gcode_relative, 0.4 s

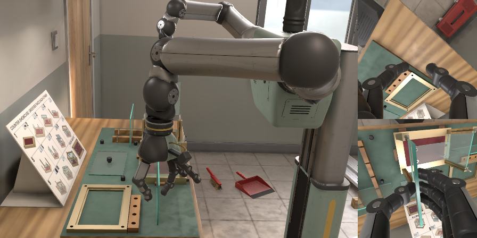R 427 -301 300, 1 34 -94, 1 94 34, 0, tips 0 -10 144, 23 6 146, 0 6 146, -23 6 146. L 457 384 219, 0 -1 -100, 82 57 0, 26, tips 0 23 145, 23 -102 129, 0 -21 146, -23 -99 132. Base. Camera 476 1161 656, -7 -95 -32, -100 6 5

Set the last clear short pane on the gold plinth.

T1 G91 G1 X0.2 Y1.2 Z-12.3 A0.3 B-0.2 C0.0 S0.1
T2 G91 G1 X0.1 Y-0.1 Z0.0
